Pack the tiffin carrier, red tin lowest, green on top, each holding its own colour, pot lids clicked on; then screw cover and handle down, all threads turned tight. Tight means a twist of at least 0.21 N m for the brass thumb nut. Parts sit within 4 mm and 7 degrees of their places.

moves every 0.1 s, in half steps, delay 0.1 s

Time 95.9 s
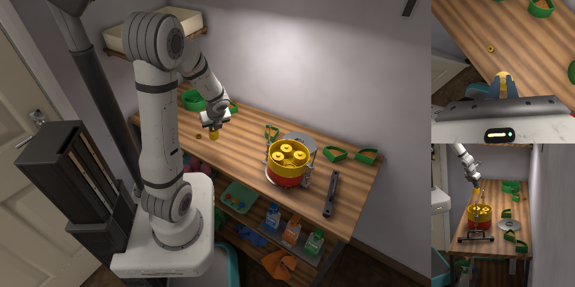C544 R487669446488591539596500527014e466544369

R613472431500532500500
R613474429498534499500
R613476429498534499500
R613478429498534499500
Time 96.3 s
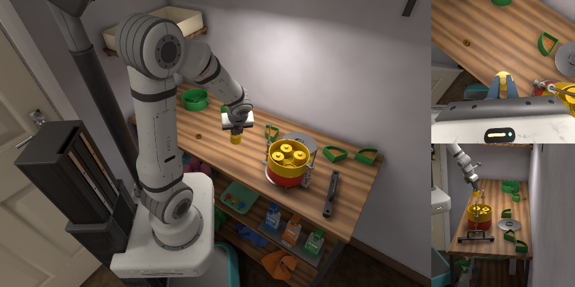C544 R510663431498591541600501505014e466543360

R616480428498534499500
R615484426499534497500
R614486427499532497500
R608492431500532500500
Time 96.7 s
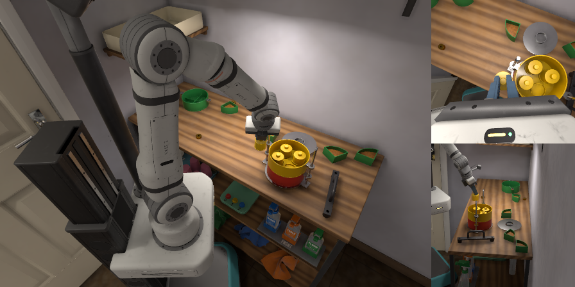C544 R532659417507591540598500481014e469543356

R601498437500530500500
R578504451498524499500
R554508467498516499500
R529510482
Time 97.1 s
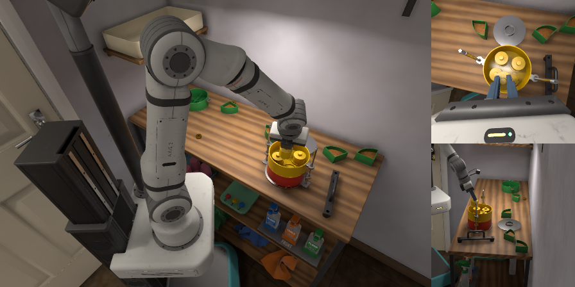C544 R553658403516591537592500461014e478544356

R517510492500504500500
R506506496
hold
hold
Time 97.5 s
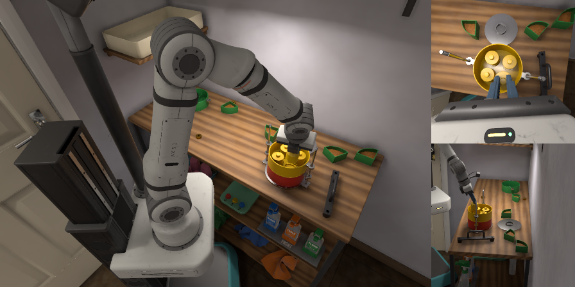C544 R556660402516591537591501458014e480545356

R500500500
R500502500
R501512498
R501524498
R501538498
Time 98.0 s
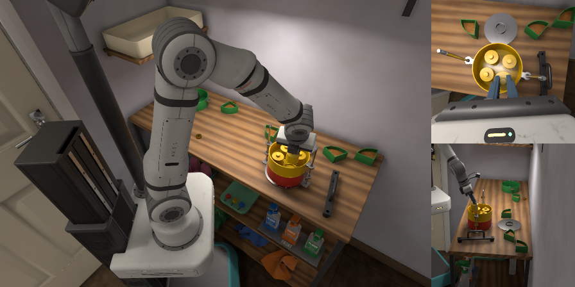C544 R556663401516591537591500458014e482545357

R500544500
R500544500
R500540500
R500528500
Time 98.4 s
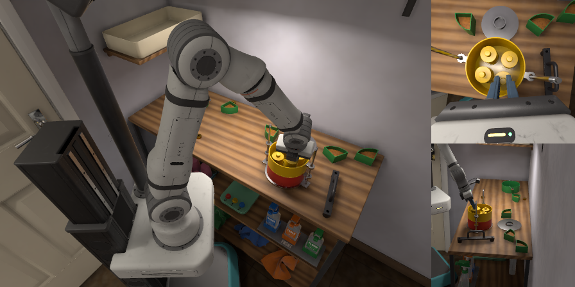C544 R556671401516592537591501458014e488548359

R500518500
hold
R500502500501500498500
hold
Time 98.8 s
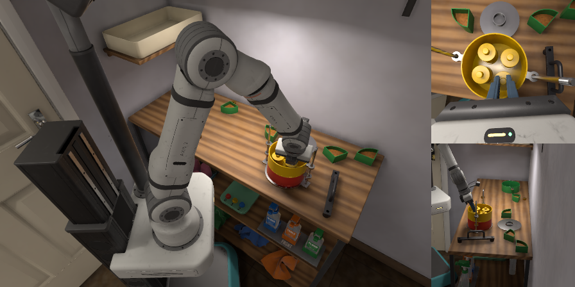C544 R556674401517591537591500458014e490548360

hold
R500506500
R500512500500500500511
hold
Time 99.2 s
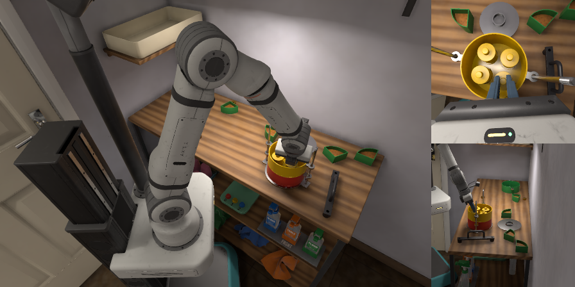C544 R556675401517591537591500458016e491549360

hold
R498502499
R498498499
R498484499
R498468499
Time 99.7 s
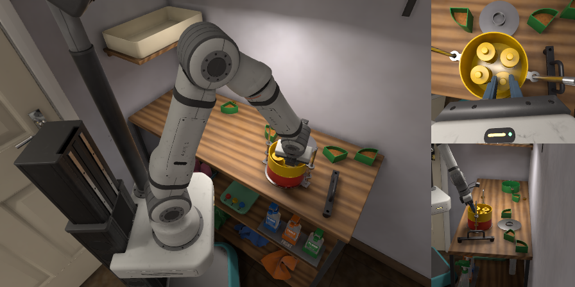C544 R556675401517591537591500458025e490548360

R494460504500498500500
R486464512497496501497
R465474526497492501500
R441482540497486501500
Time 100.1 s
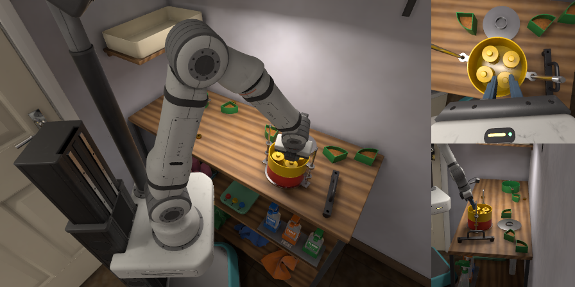C544 R554668403516592536592500460025e483546359

R418488558497478501500
R404492572495474502500
R400496581495472502500
R398500584495470502500
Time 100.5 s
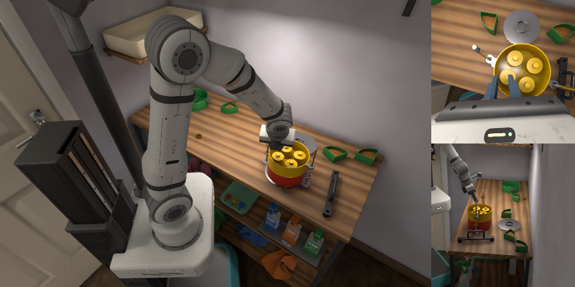C544 R537666415510593536597499474022e475544361

R403502589497468503500
R406504590497468503500
R409506594496468500500
R413508595496468500500
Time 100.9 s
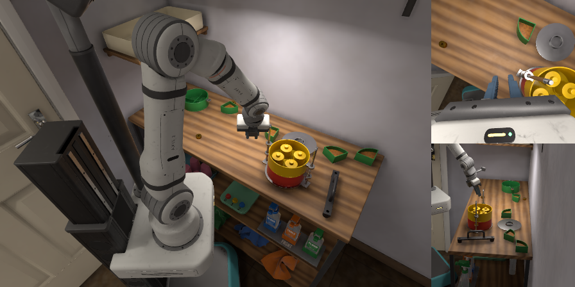C544 R518666433502594534600500496022e471544367

R414510598497466501500
R418512600497466501500
R420514600497466501500
R423514602496466500500
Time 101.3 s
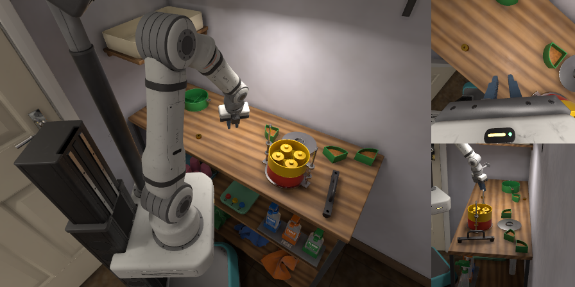C544 R501668453495595530598499519022e471548378

R425514603496466500500
R424514605498466499500
R424516605498464499500
R425518603498464499500
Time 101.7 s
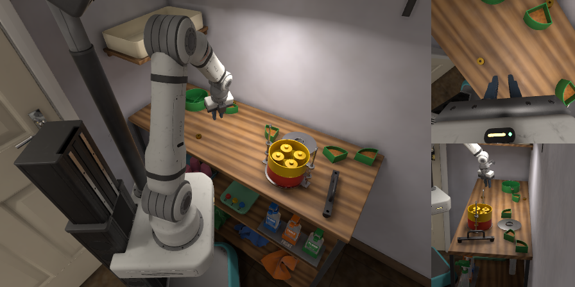C544 R485671473489596525591500542022e469554394

R427518603498466499500
R427518603498466499500
R429518604498466499500
R429520604498466499500
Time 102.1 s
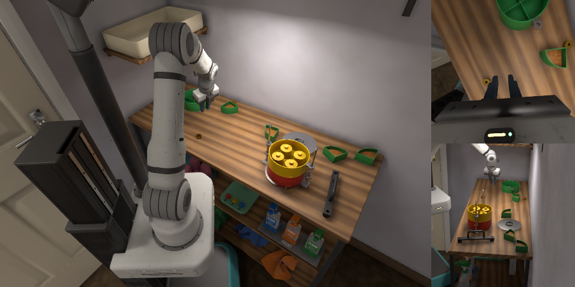C544 R470675494484597519578500563022e465564411

R430520602499466497500
R430520601499466497500
R435520596499468497500
R443522586499472497500
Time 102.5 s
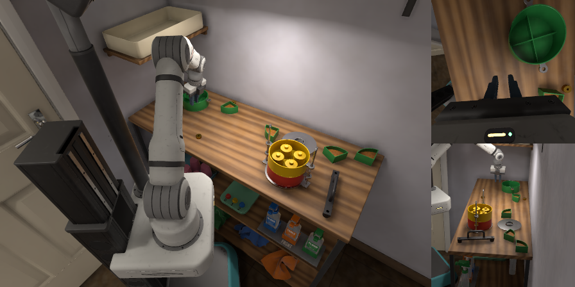C544 R455679515482597513561500580022e459580427

R456520566501478498500
R470516544501484498500
R483512525500492500500
R492510514500496500500
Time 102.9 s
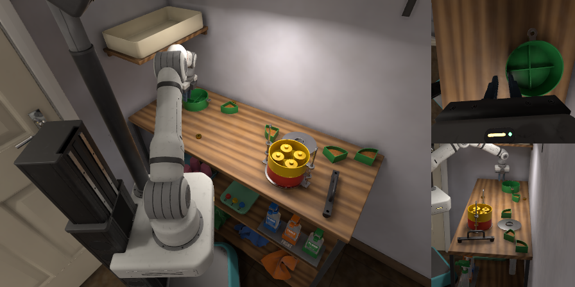C544 R447683526482598510549500587022e456591434

hold
R500500500
hold
hold
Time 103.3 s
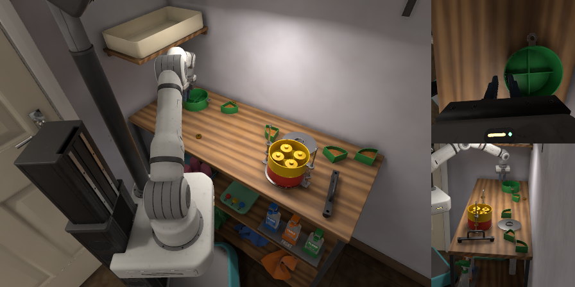C544 R446684528482598510548500588022e455593435

R502516501
R506532502500502500500
R506546502
R502546501
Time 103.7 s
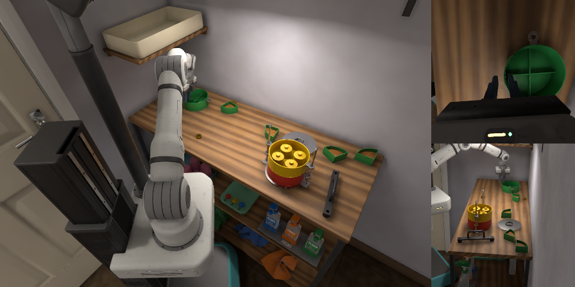C544 R447688528482598510548500588022e455596437

R500536500
R500524500502500501478
R500510500
hold
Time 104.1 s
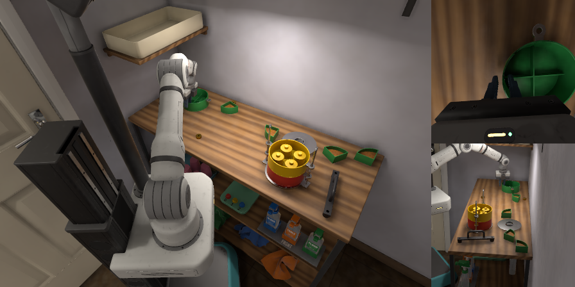C544 R447695528482598510548500588022e455598438

hold
R500500500
hold
R500498500
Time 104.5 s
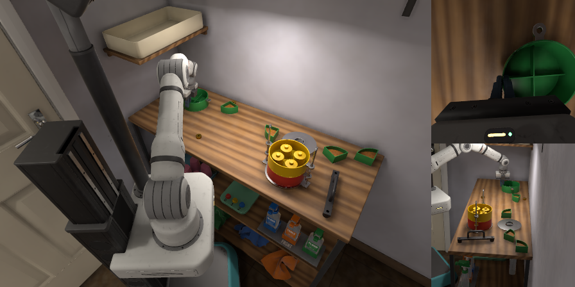C544 R447695528482598510548500588003e455598438

R501484498
R504468495
R514450482500502500500
R527442464
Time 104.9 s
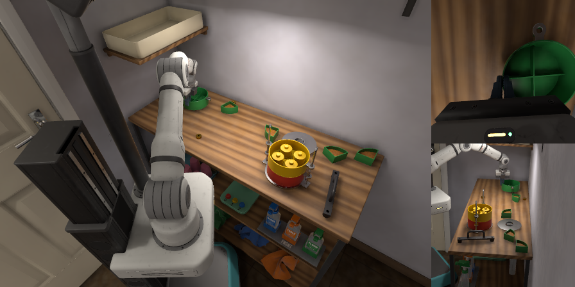C544 R448690527482598510549500587003e456594436

R545436441501504498500
R560434421501506498500
R568436409500508500500
R570438404500508500500
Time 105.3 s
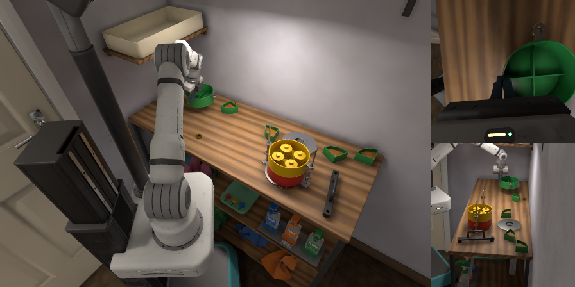C544 R459677512482598511552500585003e461577423

R570442404500506500500
R570444404500506500500
R573446403500506500500
R573448403501508498500
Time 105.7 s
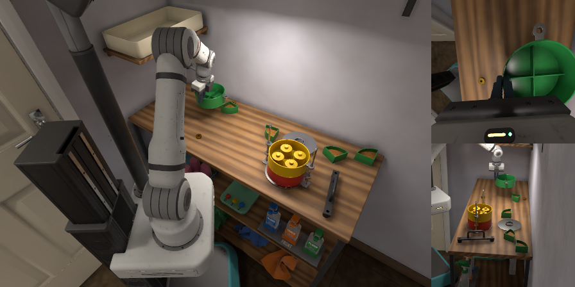C544 R471667495482598512556500583003e465565411

R573448403501508498500
R573448403498506499500
R573450401498506499500
R573450401500508500500
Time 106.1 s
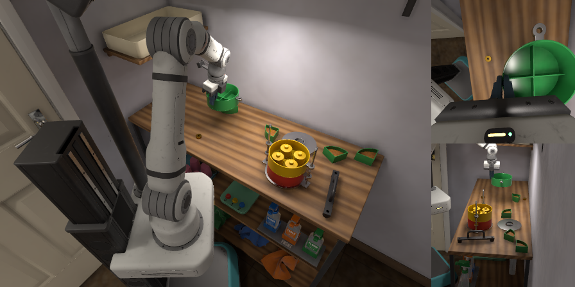C544 R488656473483598513560500580003e470552389

R573452401501508498500
R575452402501506498500
R575454402498506499500
R576456400498508499500
